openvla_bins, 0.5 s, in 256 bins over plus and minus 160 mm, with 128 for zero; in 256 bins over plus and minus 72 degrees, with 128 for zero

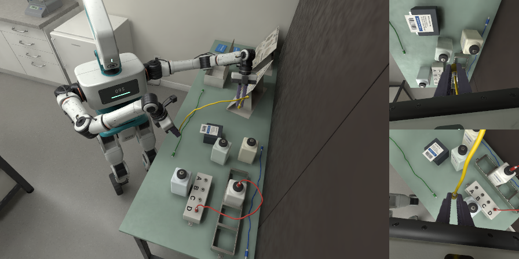R -85 15 1113, 34 46 82, 44 70 -57, 14. L 246 -139 1268, -8 91 41, 100 9 -2, 14. Base. Camera 1217, 5 -65 -76

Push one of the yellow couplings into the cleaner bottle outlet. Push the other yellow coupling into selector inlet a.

128 128 128 128 128 128 0 128 128 128 128 128 128 0 215 132 137
